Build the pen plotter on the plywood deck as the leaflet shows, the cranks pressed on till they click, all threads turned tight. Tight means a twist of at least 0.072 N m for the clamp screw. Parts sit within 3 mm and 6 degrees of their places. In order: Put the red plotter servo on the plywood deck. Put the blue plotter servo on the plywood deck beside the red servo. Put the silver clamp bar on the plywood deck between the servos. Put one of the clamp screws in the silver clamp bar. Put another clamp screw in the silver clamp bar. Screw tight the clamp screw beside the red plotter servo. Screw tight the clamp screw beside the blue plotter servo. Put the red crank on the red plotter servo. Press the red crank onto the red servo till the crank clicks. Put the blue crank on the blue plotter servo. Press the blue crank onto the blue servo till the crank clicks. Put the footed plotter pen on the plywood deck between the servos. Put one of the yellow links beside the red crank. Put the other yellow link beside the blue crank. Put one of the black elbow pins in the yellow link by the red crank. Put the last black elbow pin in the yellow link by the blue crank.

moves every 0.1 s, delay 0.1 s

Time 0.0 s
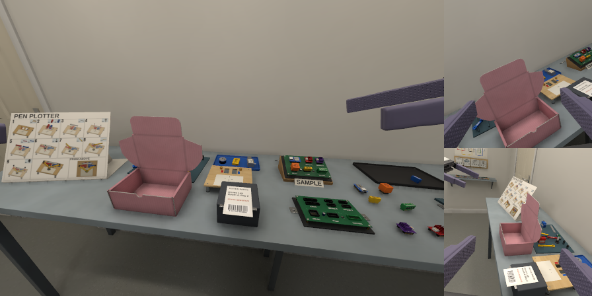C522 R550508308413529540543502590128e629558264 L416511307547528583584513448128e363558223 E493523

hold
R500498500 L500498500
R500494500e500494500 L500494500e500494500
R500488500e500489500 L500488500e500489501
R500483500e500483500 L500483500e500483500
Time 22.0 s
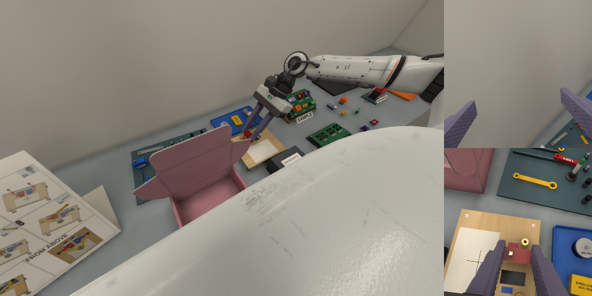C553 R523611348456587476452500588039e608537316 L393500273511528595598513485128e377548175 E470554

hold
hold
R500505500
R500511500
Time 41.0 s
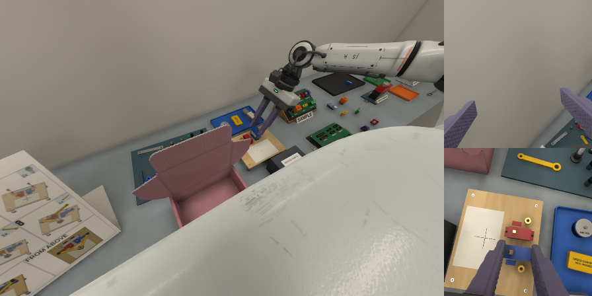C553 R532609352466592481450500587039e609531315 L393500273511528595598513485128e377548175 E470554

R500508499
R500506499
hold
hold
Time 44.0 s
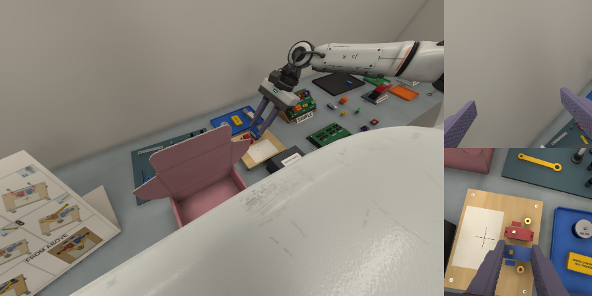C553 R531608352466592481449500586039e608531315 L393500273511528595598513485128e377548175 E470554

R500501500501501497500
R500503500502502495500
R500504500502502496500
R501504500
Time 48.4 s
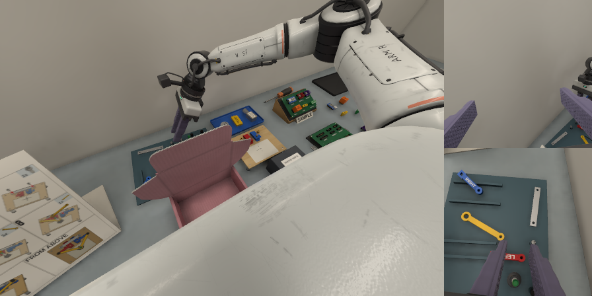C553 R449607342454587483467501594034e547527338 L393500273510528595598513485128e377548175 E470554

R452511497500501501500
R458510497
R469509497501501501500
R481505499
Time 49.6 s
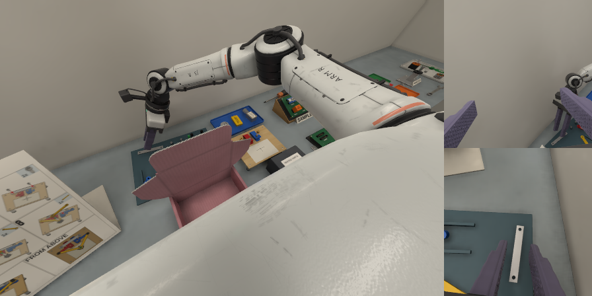C553 R425618340453587484468500595034e525537333 L393500273511528595598513485128e377548175 E470554

R497517499
R499511500
R500505501
R500502500
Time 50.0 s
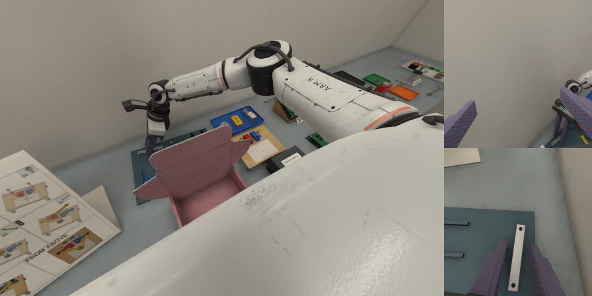C553 R423624340453587484468500595034e523540332 L393500273511528595598513485128e377548175 E470554

hold
hold
R500500500500500500466
hold
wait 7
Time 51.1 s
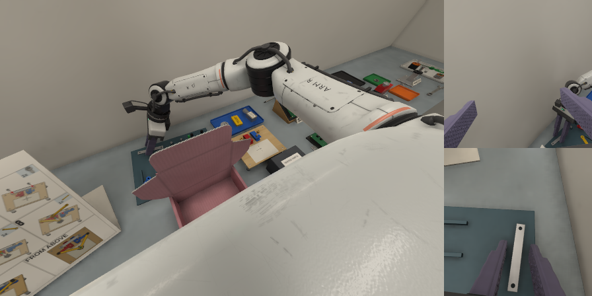C553 R423624340453587484468500595013e523540332 L393500273511528595598513485128e377548175 E470554

hold
hold
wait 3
R502492500500499500500
R506482501
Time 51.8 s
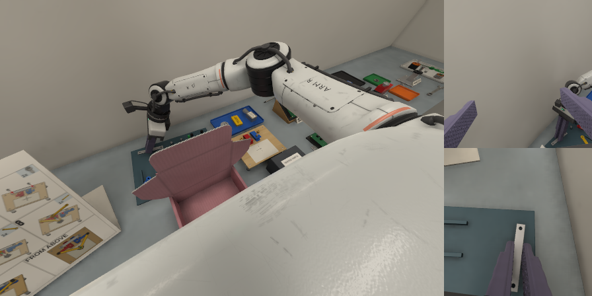C553 R424623339453587484468500595013e524540333 L393500273511528595598513485128e377548175 E470554

R518474503500498500500e520478509
R531471504500497500500
R541471504
R546474505499498500500
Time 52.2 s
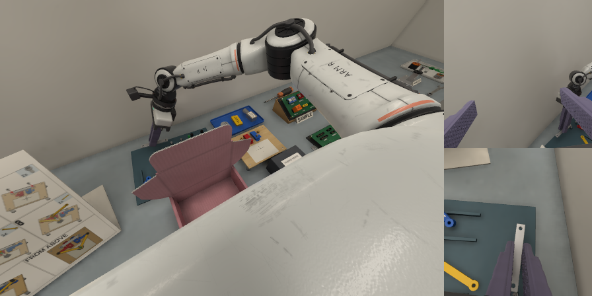C553 R438610341453587483465499594013e537530337 L393500273511528595598513485128e377548175 E470554

R548479505
R550482505499498499500
R552486504500497499500
R553490505500497499500
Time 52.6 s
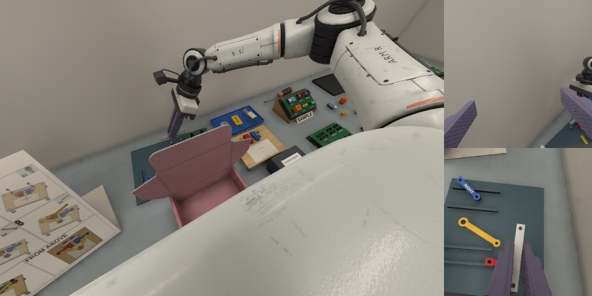C553 R460602343453587482462499593013e559525338 L393500273511528595598513485128e377548175 E470554

R553495505500497499500e545497493
R553497505499496499500e544497490
R553500505499496499500e543503488
R553502506500497499500e541506486
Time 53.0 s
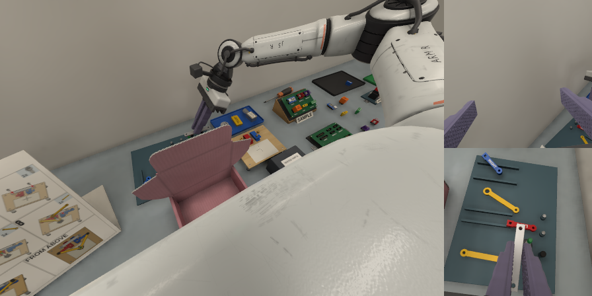C553 R480601346455587480458500591013e579525334 L393500273511528595598513485128e377548175 E470554

R554504506500497499500
R553505506500497499500
R552508507500497499500
R551510508499497499500
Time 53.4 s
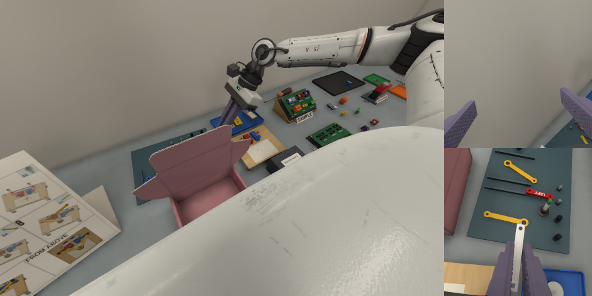C553 R503604348456587478454499589013e596529326 L393500273511528595598513485128e377548175 E470554

R551512508
R548513508500498500500
R537513507
R524511505
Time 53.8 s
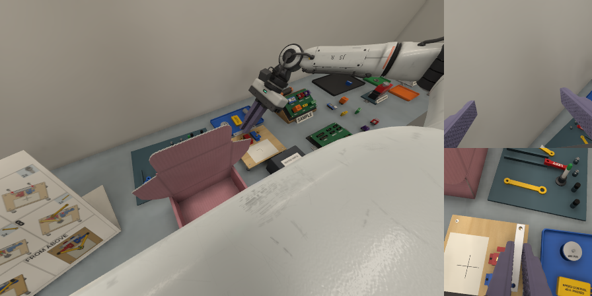C553 R523609352456587476452499588013e606533318 L393500273511528595598513485128e377548175 E470554

R512507502
hold
hold
hold
hold
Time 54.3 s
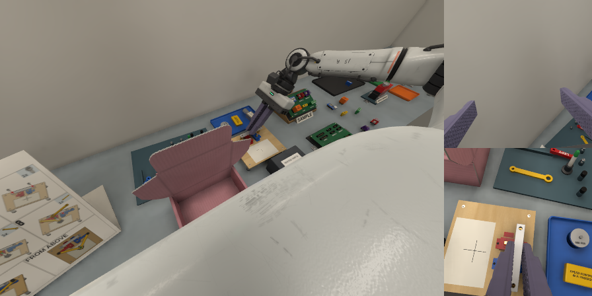C553 R526611352457587476452500588013e607533317 L393500273511528595598513485128e377548175 E470554

hold
R499500501
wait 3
R500504500
R499508500499499500500
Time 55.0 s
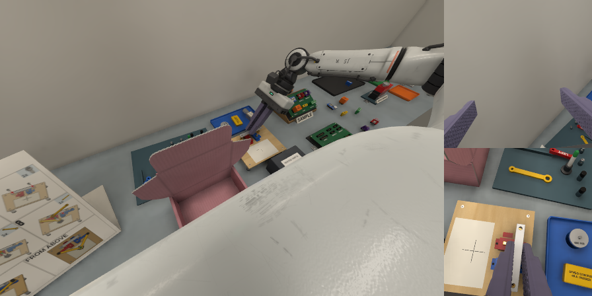C553 R526611352456587476452500588013e606533317 L393500273511528595598513485128e377548175 E470554

R500509500
R500507500500500500500
hold
hold
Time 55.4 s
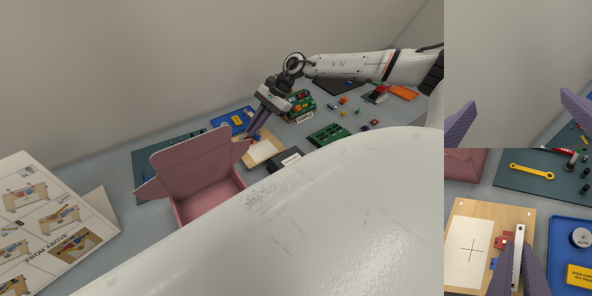C553 R525614352457587476451500587013e606534318 L393500273511528595598513485128e377548175 E470554

hold
R500500500500500500510
R500500500500500500509
hold
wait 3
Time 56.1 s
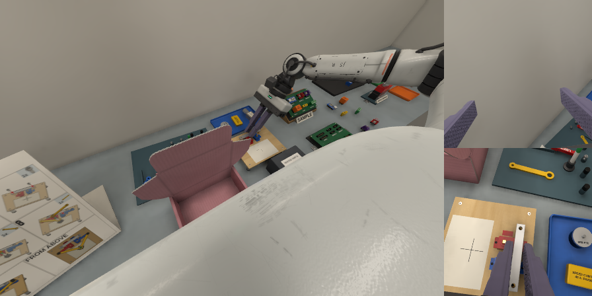C553 R526614352457587476451500587023e606534318 L393500273511528595598513485128e377548175 E470554

R499499500
R495490499500501500500
R489479499500503501503e500494499
R475471499499506501500e496490503
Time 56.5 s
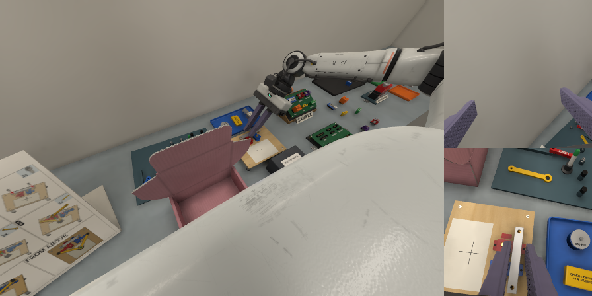C553 R522608352455586477455500589022e606533318 L393500273511528595598513485128e377548175 E470554

R462469498499510501506e489490509
R453473499499512501500e485490512
R450476500500513502500e481489514
R449481501500513502500
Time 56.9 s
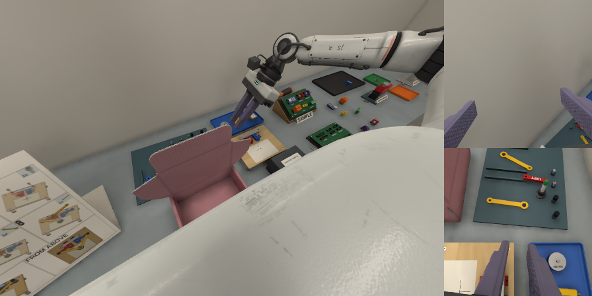C553 R504598352451586484469500595028e600528323 L393500273511528595598513485128e377548175 E470554

R448485502500514501500
R446490503500515501500
R445495503500515502500
R448506502500514503500
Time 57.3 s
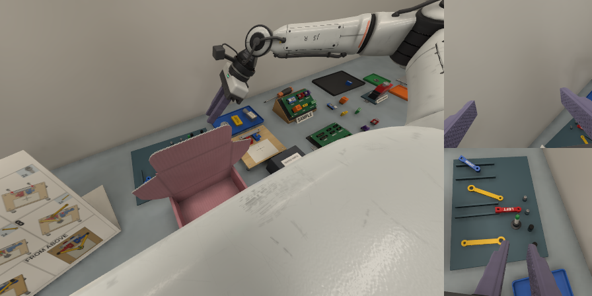C553 R478593353447585496492500600028e585523331 L393500273510528595598513485128e377548175 E470554

R452518501500513503500e461494514
R457529500500511502500
R462534499500509502500
R472532498500506502500
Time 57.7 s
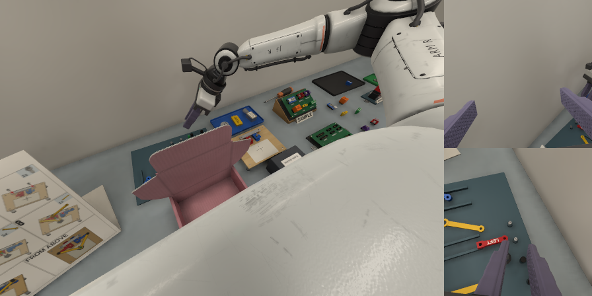C553 R462604352445584503506501600028e568522336 L393500273510528595598513485128e377548175 E470554

R482523499501504501500
R492513500
R498504501500501501500
hold
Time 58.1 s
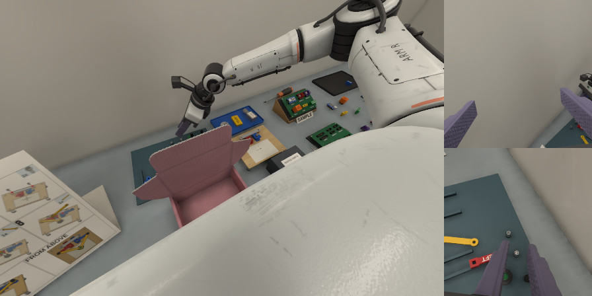C553 R456610352444583505510500600028e562524337 L393500273511528595598513485128e377548175 E470554

hold
hold
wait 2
R501501500
hold
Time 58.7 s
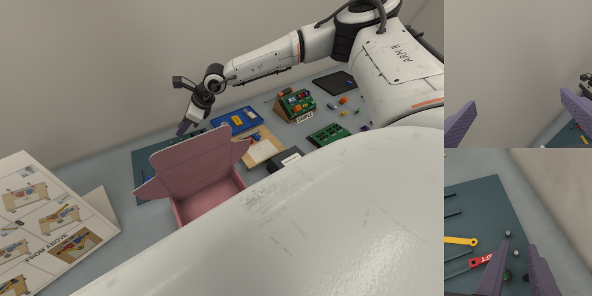C553 R457610352444583505510500600028e562524337 L393500273511528595598513485128e377548175 E470554

hold
hold
R496508500500498500500
R493517500500496500500
R492522500500495500500
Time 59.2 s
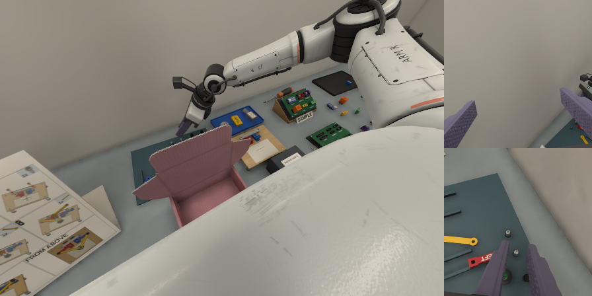C553 R455614352444583503507500600028e560527338 L393500273511528595598513485128e377548175 E470554

R492521500500495500500
R495517500
R498511500
R500505501
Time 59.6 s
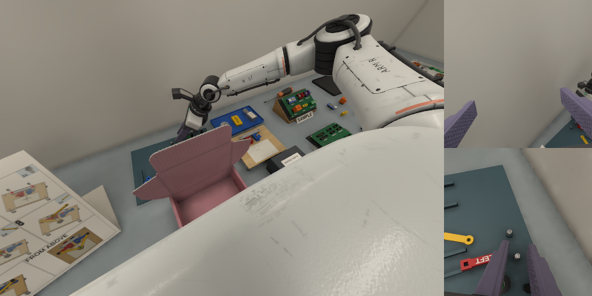C553 R453621352444583501502501600028e557532338 L393500273511528595598513485128e377548175 E470554

hold
hold
R500500500500500500472
hold
hold
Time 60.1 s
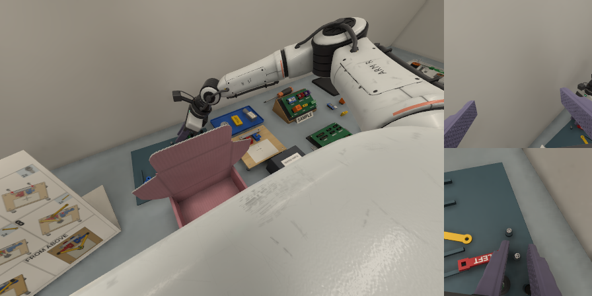C553 R453622352444583501502500600022e557533338 L393500273511528595598513485128e377548175 E470554

hold
hold
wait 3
R500496500
R500492500
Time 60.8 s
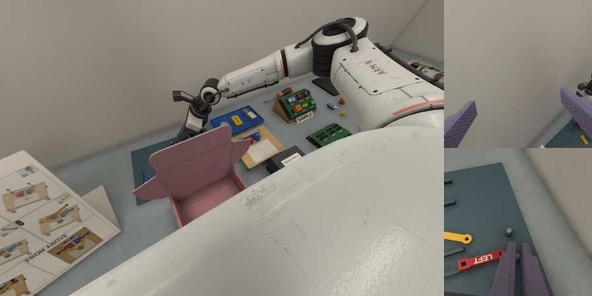C553 R453621352444583501502500600008e557532338 L393500273511528595598513485128e377548175 E470554

R500490500
R501489500
R504481503500502500500e506487499
R509473505500505501500e514479497
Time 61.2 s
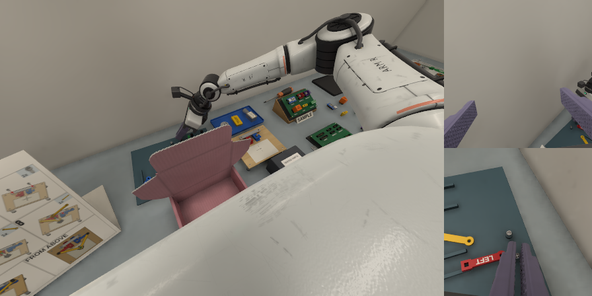C553 R454617353444583501503500600008e559529338 L393500273511528595598513485128e377548175 E470554

R521469507500508501500
R534471508500511500500
R543477508500512500500
R548487506499511500500
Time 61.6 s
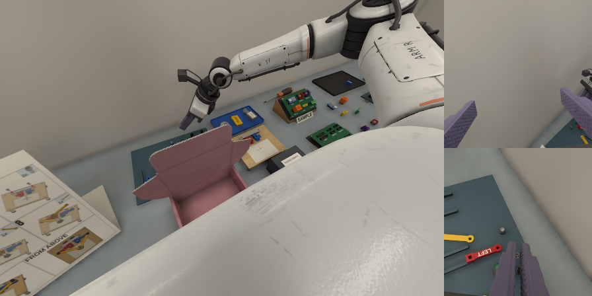C553 R465604356444582509516500599008e574520334 L393500273511528595598513485128e377548175 E470554

R550494504499510499500e550507483
R551498504499509499500
R552501504500509499500
R552502503500508499500
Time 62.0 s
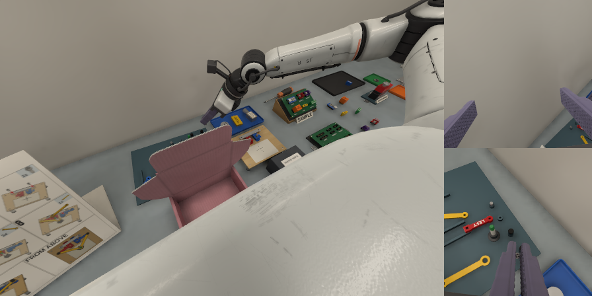C553 R489601358446582518533500595008e595524326 L393500273511528595598513485128e377548175 E470554

R551503502499508499500
R551504502499507499500
R551505502500507499500
R551506502500507499500
